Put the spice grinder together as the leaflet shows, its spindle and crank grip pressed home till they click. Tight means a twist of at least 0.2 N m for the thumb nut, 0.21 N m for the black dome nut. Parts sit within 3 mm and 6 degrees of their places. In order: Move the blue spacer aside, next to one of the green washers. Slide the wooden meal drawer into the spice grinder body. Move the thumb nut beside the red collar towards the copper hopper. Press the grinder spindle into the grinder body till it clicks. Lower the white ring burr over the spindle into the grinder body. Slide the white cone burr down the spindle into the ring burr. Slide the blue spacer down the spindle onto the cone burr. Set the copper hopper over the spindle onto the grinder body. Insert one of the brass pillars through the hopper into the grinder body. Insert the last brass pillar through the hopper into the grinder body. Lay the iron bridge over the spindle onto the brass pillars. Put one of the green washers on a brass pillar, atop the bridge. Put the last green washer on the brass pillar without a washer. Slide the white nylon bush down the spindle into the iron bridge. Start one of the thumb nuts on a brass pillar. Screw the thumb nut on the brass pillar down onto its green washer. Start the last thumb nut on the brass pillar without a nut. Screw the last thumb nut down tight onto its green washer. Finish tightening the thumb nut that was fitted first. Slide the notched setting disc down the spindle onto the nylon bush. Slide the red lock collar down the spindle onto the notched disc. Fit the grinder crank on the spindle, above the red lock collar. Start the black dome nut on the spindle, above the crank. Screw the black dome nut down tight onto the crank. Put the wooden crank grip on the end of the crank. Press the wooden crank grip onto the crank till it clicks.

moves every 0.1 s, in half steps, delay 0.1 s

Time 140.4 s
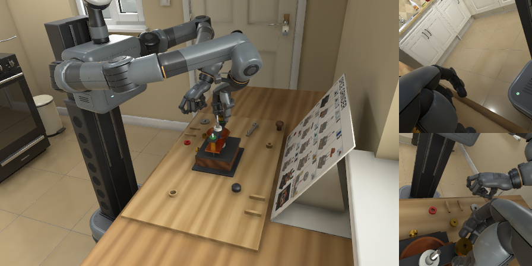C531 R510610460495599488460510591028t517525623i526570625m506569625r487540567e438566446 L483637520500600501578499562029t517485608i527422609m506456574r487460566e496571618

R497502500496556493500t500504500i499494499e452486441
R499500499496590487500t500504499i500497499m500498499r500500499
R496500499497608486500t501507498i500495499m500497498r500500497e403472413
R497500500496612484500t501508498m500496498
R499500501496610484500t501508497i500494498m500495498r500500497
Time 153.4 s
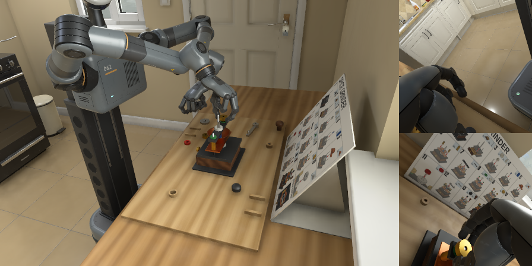C531 R511610461495599487593500463026t516525623i525567624m506568625r486543556e411537434 L483637519500600501578499562029t517485608i527422609m506456574r487460566e496571618

R499498499506406511500i500502500r500497506
R500500497506412511500r500498507
R500500497507414510500r500499505
R501500499507414510500r500500504
R500500497507410513500
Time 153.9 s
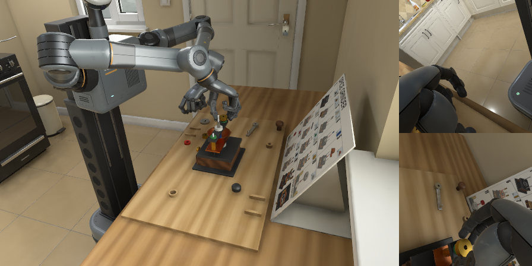C531 R510610461496599487588510546029t516524623i526569624m506570625r487540565e409547427 L483637519500600501578499562029t517485608i527422609m506456574r487460566e496571618

R500500497506402514500
R500498500507396516500e575556526
R501498501507390516500
R501500501507388516500e602540573
R501500501506388517500
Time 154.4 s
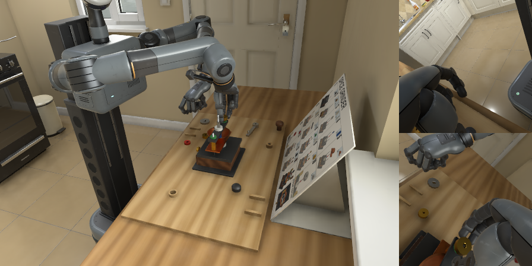C531 R511610460496599487524514596029t517524623i526570624m506570625r487540566e423559431 L483637519500600501578499562029t517485608i527422609m506456574r487460566e496571618

R500498503506404514500
R499500504504446510500
hold
hold
hold
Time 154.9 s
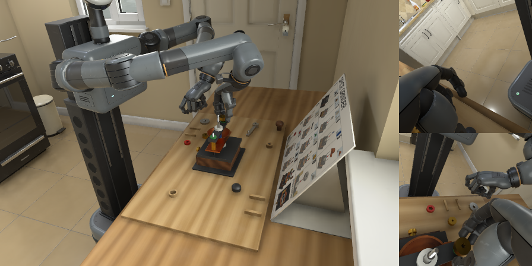C531 R511610460496599488460509591029t517524623i526570624m506570625r487540566e440565449 L483637520500600501578499562029t517485608i527422609m506456574r487460566e496571618

hold
R500502503499508501500m500498499
R499502501499522499500t500504500i500496500m500494499
R497502500496556493500m500495500e449482435
R496500499494590489500i500496500
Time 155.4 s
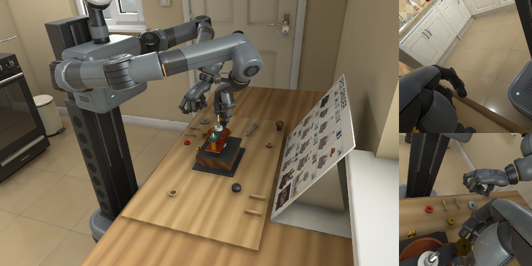C531 R511610460495599487472511595024t517526623i525568624m506566624r487540566e435563442 L483637520500600501578499562029t517485608i527422609m506456574r487460566e496571618

R494498500494608486500t500499500i500501500m500501500e402464412
R494500500496612484500t501510498i500495499m500495498r500500499
R499500501496610484500t502520494i499490497m500490496r500500497e411446454
R500498503494606483500t503524492i499488497m500487495e423428481
R500498503496596484500t503521493i499490497m500489495r500500497
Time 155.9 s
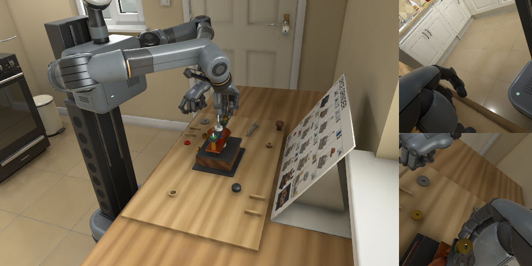C531 R510610460494599487564514575019t516530623i525565624m506565624r487540564e412550427 L483637519500600501578499562029t517485608i527422609m506456574r487460566e496571618

R500498503497588486500i499490497m500489495r500500497e463434514 L500500500
R501498501496584487500t502517494i499491497m500490496
R501498501494584489500t502515496i499492498m500491497r500500497
R501498501494584489500t502514496
R503498503493592487500t502513497i499493499m500491497r500501497e526468539
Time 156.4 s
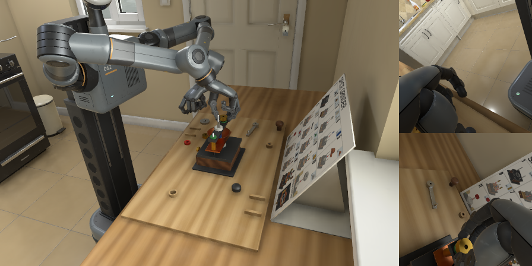C531 R510610461494599488600506504018t516530623i525565624m506565625r487540560e408537433 L483637519500600501578499562029t517485608i527422609m506456574r487460566e496571618

R503498503493602484500t502512497m500492497
R504498501493610484500t502511497i500494498r500501498e560478565
R506498500493612484500t501509498i500495498m500494497r500501499
R506498500491612486500t501507499i500496499m500495498r500501499e576500580
R506498500491612486500i500497499r500501499
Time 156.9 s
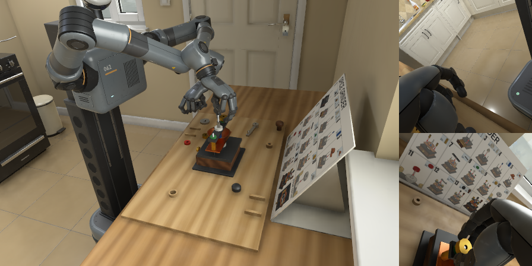C531 R511610461495599488560493420019t516529623i525565624m506565625r487542557e424532449 L483637519500600501578499562029t517485608i527422609m506456574r487460566e496571618

R503498500493584490500t502508498
R501500501497538497500i500498499
Rt503507498
R500500500500502500500i500498500
Rt503509498i500497500m500494498
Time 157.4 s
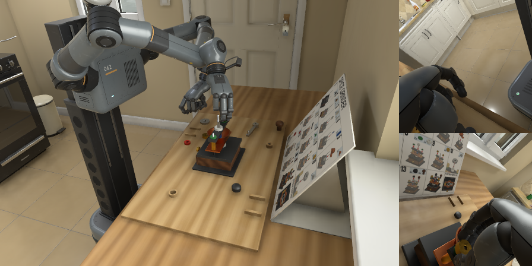C531 R511610461495599487516488402019t516529623i525565624m506565625r486543556e431535457 L483637519500600501578499562029t517485608i527422609m506456574r487460566e496571618

Rt502511497i500496499m500494497
R501500501501494501500t501505499i500498499m500497499
R501500501500486503500t500499500i500500499m500501500e493492499
R500500500503458506500t500498500i500501500
R500500500506422511500t500498500i500502500m500502500
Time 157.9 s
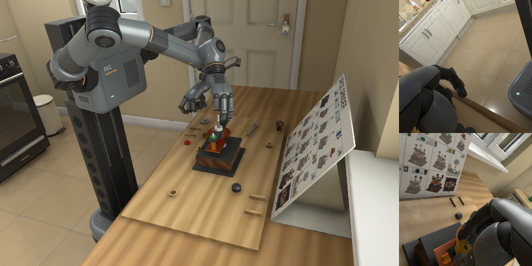C531 R511610461495599487523488403021t516528623i525565624m506566625r486543556e428534455 L483637519500600501578499562029t517485608i527422609m506456574r487460566e496571618

R497502500507398513500t500498500i500503500m500502500e432486430
R494502500507390513500t500498500i500502500
R494500500509388514500
R494500500507388516500i500501500m500502499r500499503e437520435
R497500497507396513500r500499505
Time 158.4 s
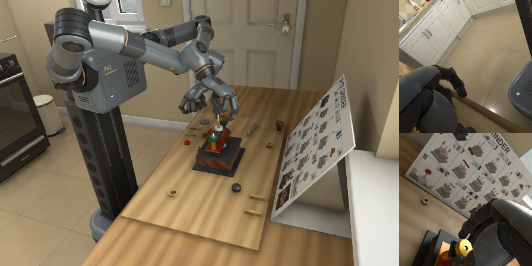C531 R511610461494599487593501463026t516525623i525568624m506568625r486543556e411534436 L483637519500600501578499562029t517485608i527422609m506456574r487460566e496571618

R499500499507408510500i500501501r500500506
R500500497507414510500t501499500r500499506
R501500499506416511500i500501500r500499505e503558466
R500500500506416511500
R499500496507412513500r500499502
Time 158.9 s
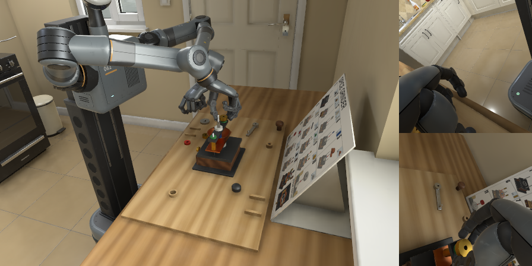C531 R510610461495599486589511545029t517524623i526569625m506570624r487541565e409546427 L483637519500600501578499562029t517485608i527422609m506456574r487460566e496571618

R500498497507404513500
R500500500507396516500
R501500501507392516500
R503500500507390516500e599540570
R503500500506388517500m500499500
